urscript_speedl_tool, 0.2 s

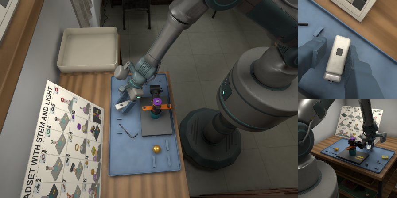R -111 771 397, -50 84 -23, -42 0 91, 38. Camera 801, 3 88 48, 100 -3 0

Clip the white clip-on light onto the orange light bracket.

speedl(in_tool([-0.001, -0.007, 0.000, 0.00, 0.00, 0.00]), a=5)
rq_move(255)
